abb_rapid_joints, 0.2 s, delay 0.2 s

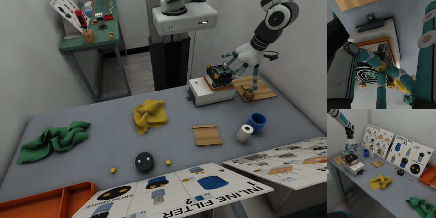R joints -23 34 104 -8 58 98, 499 158 147, -20 -21 -96, 37 -92 13, 14, tips 0 -15 130, 102 -33 139, 8 11 131, -9 12 131, -104 -33 137. Torso joints 774. Base. Camera 979 -234 578, -64 9 -76, 20 98 -6
MoveAbsJ [-23.2,34.1,103.6,-7.8,58.1,97.5], vmax, fine, tool0;
g_MoveTo 13.5;
Set_thumb [0.0,-15.4,130.2];
Set_index [101.9,-33.2,138.5];
Set_middle [8.3,11.3,130.7];
Set_ring [-9.0,11.9,131.1];
Set_little [-104.1,-33.5,137.0];
Set_torso [773.9];
Set_base [0.0,0.0,0.0];

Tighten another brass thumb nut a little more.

MoveAbsJ [-23.0,33.9,103.7,-7.7,57.8,131.5], vmax, fine, tool0;
g_MoveTo 0.3;
Set_thumb [0.0,-2.2,121.1];
Set_index [96.8,-31.3,141.3];
Set_middle [-0.2,1.4,121.7];
Set_ring [-0.3,0.3,121.8];
Set_little [-100.1,-32.5,140.0];
Set_base [0.1,-0.1,0.0];
